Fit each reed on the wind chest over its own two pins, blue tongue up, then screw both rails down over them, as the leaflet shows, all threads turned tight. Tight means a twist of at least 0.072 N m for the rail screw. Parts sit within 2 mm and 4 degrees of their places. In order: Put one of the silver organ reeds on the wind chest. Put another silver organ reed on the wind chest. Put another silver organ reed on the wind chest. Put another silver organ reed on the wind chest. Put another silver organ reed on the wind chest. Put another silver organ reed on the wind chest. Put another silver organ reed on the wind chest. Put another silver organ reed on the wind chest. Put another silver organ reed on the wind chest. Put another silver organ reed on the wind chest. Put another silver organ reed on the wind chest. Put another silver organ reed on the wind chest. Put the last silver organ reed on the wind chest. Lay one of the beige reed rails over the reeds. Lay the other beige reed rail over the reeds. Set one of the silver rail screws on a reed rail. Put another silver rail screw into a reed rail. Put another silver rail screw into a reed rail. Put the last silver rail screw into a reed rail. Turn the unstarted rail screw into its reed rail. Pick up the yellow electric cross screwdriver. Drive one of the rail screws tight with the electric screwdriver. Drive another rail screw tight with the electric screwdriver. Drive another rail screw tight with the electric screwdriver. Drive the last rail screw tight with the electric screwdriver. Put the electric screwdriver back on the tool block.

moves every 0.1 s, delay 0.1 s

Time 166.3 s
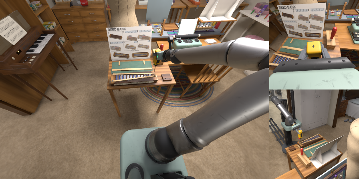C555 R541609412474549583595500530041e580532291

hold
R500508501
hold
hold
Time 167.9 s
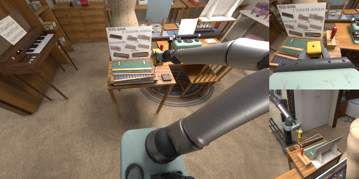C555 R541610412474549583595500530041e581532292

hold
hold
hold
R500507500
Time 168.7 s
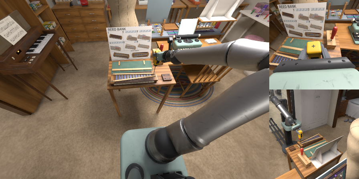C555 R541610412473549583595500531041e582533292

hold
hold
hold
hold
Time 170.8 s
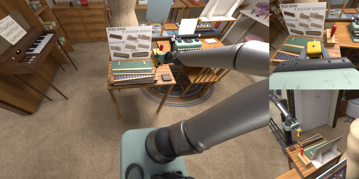C555 R541608405473550582595500531041e581531284

R500502500
R500501500
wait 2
R500504500
R500506500
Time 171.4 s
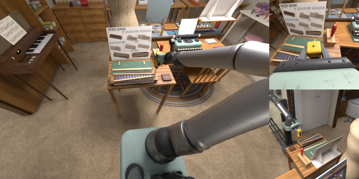C555 R541609405473550582595500531041e581531285

hold
R500507500
hold
R500507500500500500500
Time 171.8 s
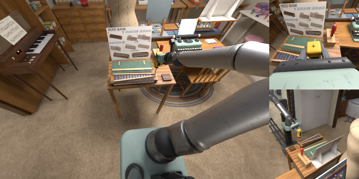C555 R542609405473550582595500530041e582531285

hold
hold
R499507501
hold
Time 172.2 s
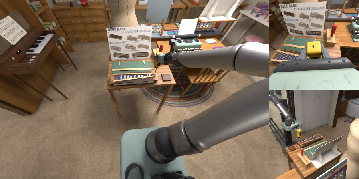C555 R542609405473550583595500530041e582531285

hold
R500507501
hold
hold
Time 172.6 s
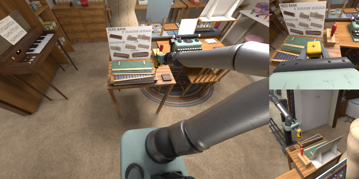C555 R542609406473550582595501530041e582531285

R499507500
hold
hold
R500507501
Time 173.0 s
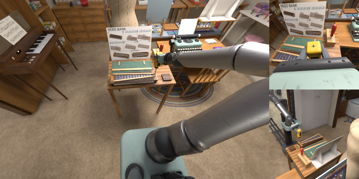C555 R542610405474550583595500530041e582531285

hold
R499507500
R499507500
hold
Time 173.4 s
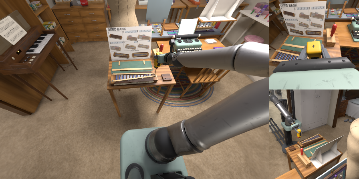C555 R541610405474550583595500530041e582531285

R500507500
hold
hold
hold
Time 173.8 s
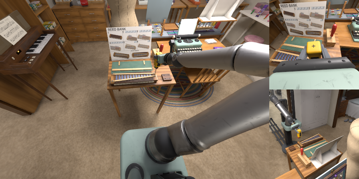C555 R541610406473549583595500530041e582532286

hold
hold
hold
hold
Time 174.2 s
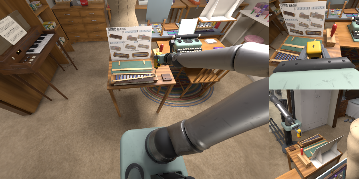C555 R541610406473549583595500530041e582532286

hold
hold
hold
hold
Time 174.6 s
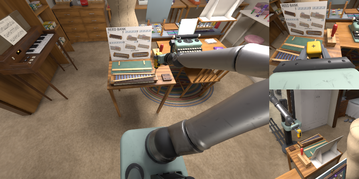C555 R541610406472549582595501532041e584533286

hold
R499502500499499500500
R499498500499497500500
R499492499499497500500
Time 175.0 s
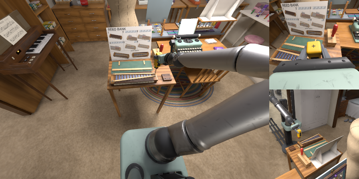C555 R541610405471550582594500534041e584533285

R498487499
R490488498
R477493496501501500500
R459496493501502500500
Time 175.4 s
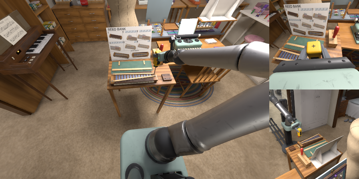C555 R538606405469550581594501535041e583532283

R446498490500502500500
R439500489500502500500
R438500489500502500500
R439500489500502500500e443486504
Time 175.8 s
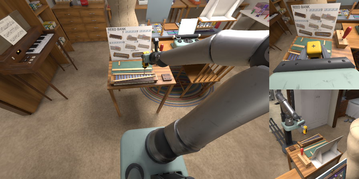C555 R514606401472550582595501532041e563523286

R439499489500502500500e456493505
R440499489500502500500e471498510
R440500489e480502516
R441501489500502500500e483504521
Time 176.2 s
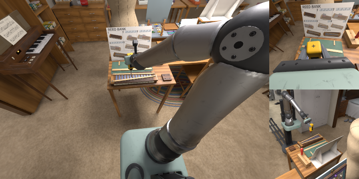C555 R488606396475550583596500529041e543519289

R439501489500502500500e483507526
R439500488500502500500e483510530
R444500489
R457501491500501501500
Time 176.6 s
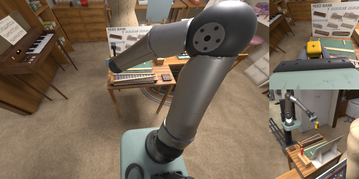C555 R461606392478550584597500526041e536522300

R473502495
R487501498
hold
hold
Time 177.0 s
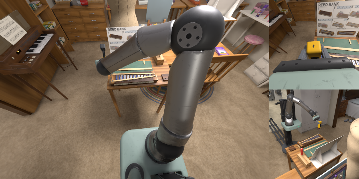C555 R451607390478549584597500525041e531526308

hold
R500502500
R500505501
R500506501
R500505500
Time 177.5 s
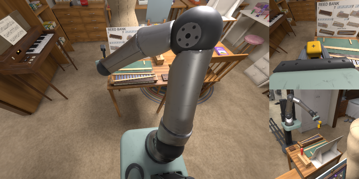C555 R451608390478549584597500525041e531526310

hold
hold
hold
R500504500
R500506500
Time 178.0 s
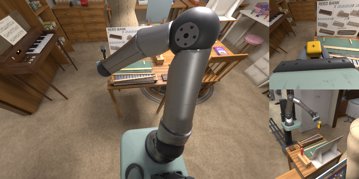C555 R451609390478549584597500525041e530527311

R500507500
hold
hold
hold
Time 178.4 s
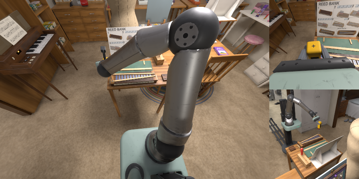C555 R451609390478549585597500525041e530527311

R500508501
hold
hold
hold
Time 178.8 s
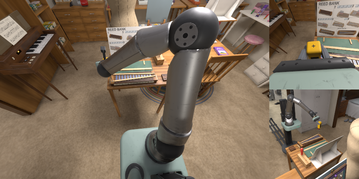C555 R451609390478549585597500525041e530527311

hold
hold
R500508501
hold
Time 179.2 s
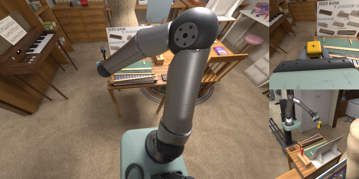C555 R451609390478549584597500526041e530527311

hold
hold
hold
R500508501
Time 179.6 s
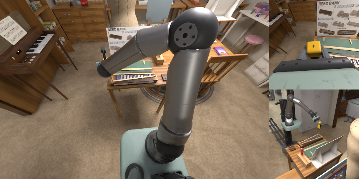C555 R451610390478549584597500526041e530527312

hold
hold
hold
R501508501
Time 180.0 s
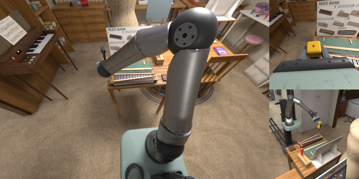C555 R451610390478549584597500526041e530527312

hold
hold
hold
hold
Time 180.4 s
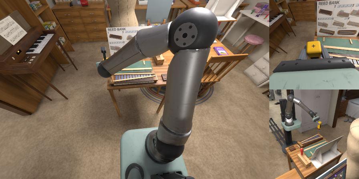C555 R451610390478549584597500526041e530527312

R500507501
hold
hold
hold
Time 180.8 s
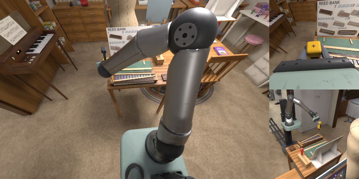C555 R451610390477549584597500526041e530527312

hold
hold
hold
hold
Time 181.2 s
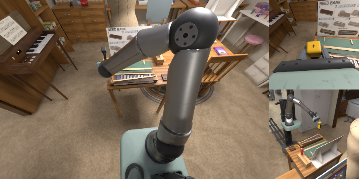C555 R451610390476548584596500527041e530527312

hold
R500502501499500500500
R500498501499497500500
R500492500499497500500
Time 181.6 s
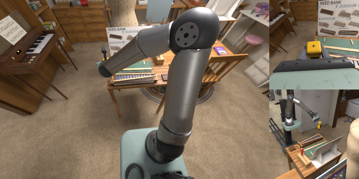C555 R451610390475549584596500528041e531527311

R500487501
R499488509500501500500e501500501
R498493521500503500500
R497497535501505500500
